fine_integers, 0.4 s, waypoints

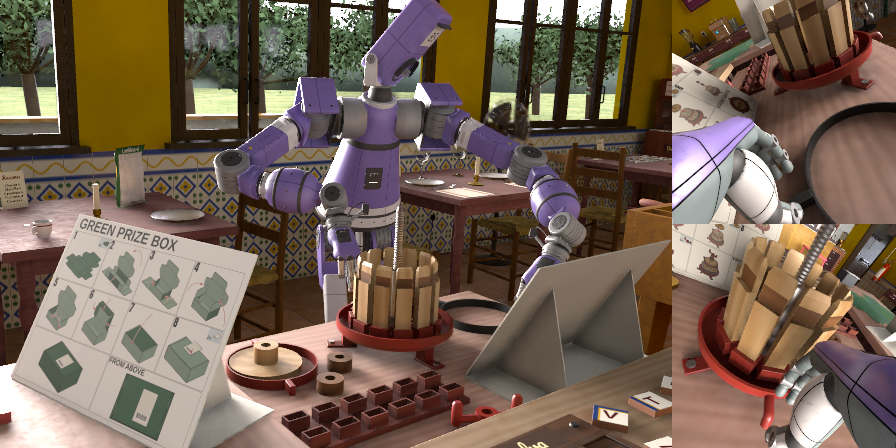R 449 -163 102, -3 9 -100, 100 -3 -4, 33, tips 15 23 124, 24 71 125, 6 71 125, -10 41 66. L 580 246 60, -11 -9 -99, -61 79 0, 35, tips 15 -22 124, 24 -71 125, 6 -72 126, -10 -40 66. Base. Camera 2012 -582 616, -95 23 -22, 23 97 3
44906,-16309,10166,-21924,-21223,-642,3314,1532,2278,12393,2351,7101,12499,592,7082,12509,-982,4060,6601,57983,24635,5963,9768,-28437,735,3452,1491,-2197,12418,2385,-7108,12514,600,-7191,12578,-1027,-3985,6579,0,0,0

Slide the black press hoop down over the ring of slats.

41514,-2002,8035,-25916,-15098,-1018,3385,1542,2226,12400,2357,7116,12554,590,7108,12517,-982,4052,6629,57985,24633,5968,9684,-28468,717,3424,1469,-2168,12418,2414,-7118,12511,598,-7198,12575,-1026,-3993,6580,0,-22,0
